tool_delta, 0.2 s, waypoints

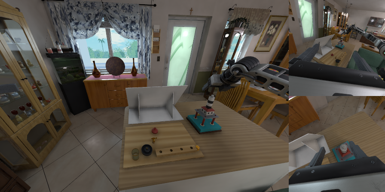R 391 213 512, 11 71 70, 99 0 -15, 78. L -308 95 178, 82 7 57, 56 5 -82, 110. Base. Camera 494, 0 45 89, 100 0 0

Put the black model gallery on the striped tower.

R470464494509500491500 L500500500 B500500500
